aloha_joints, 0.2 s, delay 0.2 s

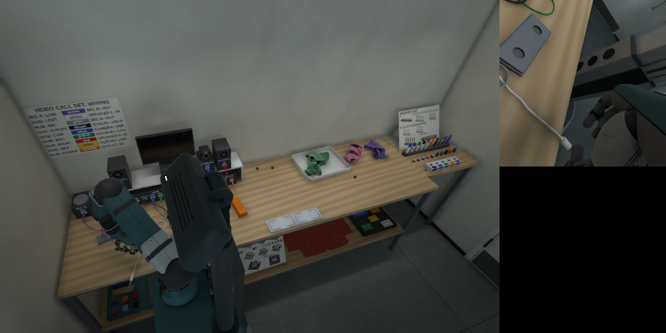R joints 58 52 96 64 143, 286 -349 107, 30 20 -93, -86 48 -17, 16, tips 17 25 106, 17 69 107, 6 43 74. Torso joints 744. Base. Camera 6 494 1282, -27 -70 -66, -94 34 3
[1.014, 0.909, 1.677, 1.118, 2.504, 0.17, 0.017, 0.025, 0.106, 0.017, 0.069, 0.107, 0.006, 0.043, 0.074, 0.744, 0.000, 0.000, 0.000]

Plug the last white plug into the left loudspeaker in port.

[0.942, 1.036, 1.633, 1.221, 2.503, 0.17, 0.017, 0.025, 0.106, 0.017, 0.069, 0.107, 0.006, 0.043, 0.074, 0.744, 0.000, 0.000, 0.000]
